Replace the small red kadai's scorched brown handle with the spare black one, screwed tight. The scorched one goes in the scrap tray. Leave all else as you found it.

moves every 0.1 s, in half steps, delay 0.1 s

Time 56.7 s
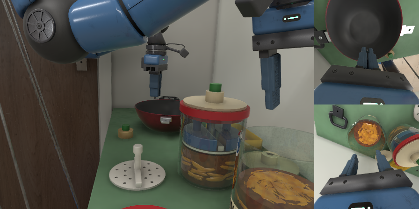C513 R546515322520598506433509574054e464491336 L498534438500600500465500406008e421496446

R490514399502524504500
R490520399501524506500
R489532403499526507500
R490546411500530510500
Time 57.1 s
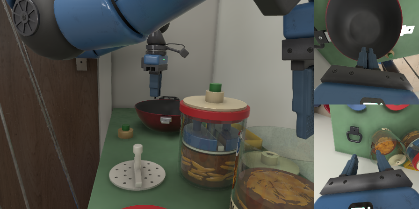C513 R544519299518598505446505584054e466489328 L498534438500600500465500406008e421496446

R492566438500530513500
R493586467498530516500
R494594488497528518500
R496592499497524518500
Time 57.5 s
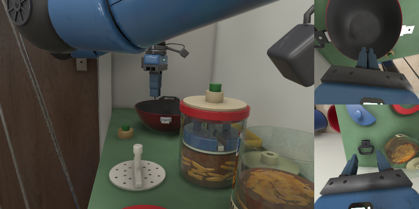C513 R542533285509600502467501594054e468487323 L498534438500600500465500406008e421496446

R497572500497514510500
R499548502
R499524502500502500500
hold
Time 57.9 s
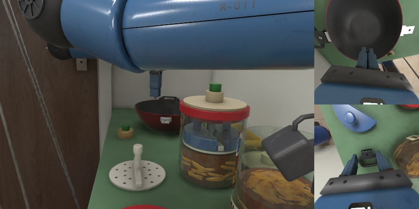C513 R542550285500600500478500597054e471485322 L498534438500600500465500406008e421496446

hold
hold
hold
R503518500
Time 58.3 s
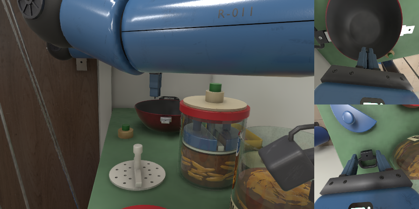C513 R542550285500600500478500598054e471485322 L498534438500600500465500406008e421496446

R503534500
R501538498
R500534500
R500520500
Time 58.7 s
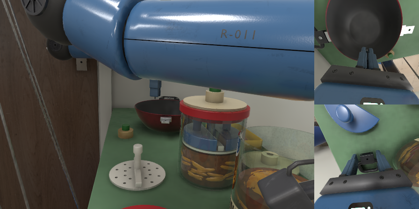C513 R542558285500600500478500598054e473484322 L498534438500600500465500406008e421496446

hold
hold
R499500502499500502481
hold
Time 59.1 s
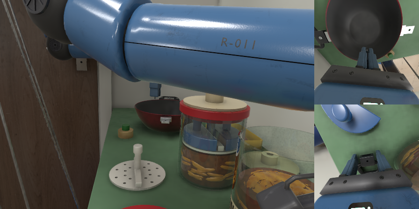C513 R542559285500600500478500598054e473484321 L498534438500600500465500406008e421496446

hold
hold
hold
hold
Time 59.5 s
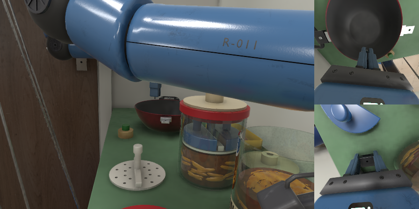C513 R542559285499600500478500598040e473484322 L498534438500600500465500406008e421496446

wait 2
R498478499
R496456499
R486436502500504500500
R474422505500510500500
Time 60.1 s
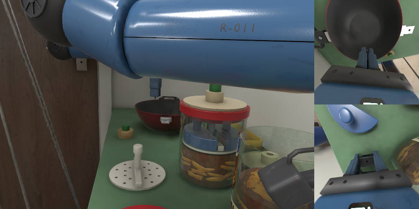C513 R541551285500600499479500598040e471486323 L498534438500600500465500406008e422496446

R451434515500520500500
R428458525500530500500
R420474532502534501500
R423480537502536501500
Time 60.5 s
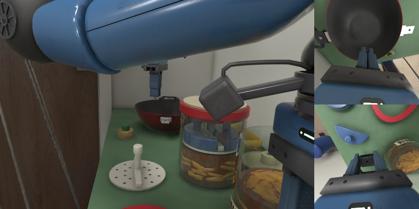C513 R529540288500600499496501600040e462491327 L498534438500600500465500406008e422496446

R429486546502536501500
R436492554502536501500
R444494563500536500500
R450496570500536500500
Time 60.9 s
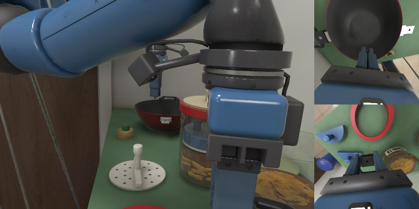C513 R514537299500600500523500597040e447496335 L498534438500600500465500406008e422496446

R452498574502536501500
R457500575502534501500
R460500578500534500500
R462500579501536498500
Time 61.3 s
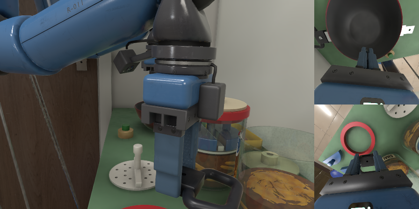C513 R504537315500600499548501587040e434497343 L498534438500600500465500406008e422496446

R466500580503536500500
R472500582502536501500
R477500586500534500500
R480500588501534498500
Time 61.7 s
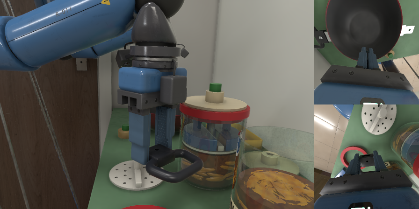C513 R497537333500600499571501571040e421497346 L498534438500600500465500406008e422496446

R484500589503536500500
R487500589503536500500
R487500589502536501500
R487500589502536501500
